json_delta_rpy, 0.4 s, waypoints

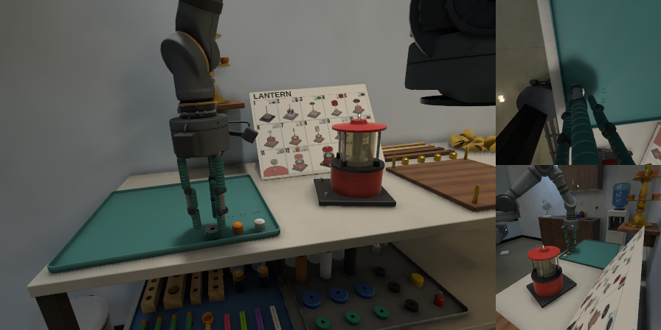R 569 15 44, 0 0 -100, 99 -14 0, 41. Base. Camera 254 328 286, 55 -78 -30, -83 -55 -7

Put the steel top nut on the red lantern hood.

{"arm": {"position": {"x": -0.4, "y": 0.6, "z": -21.7}, "rotation": {"roll": 0.0, "pitch": -0.1, "yaw": 0.0}}}
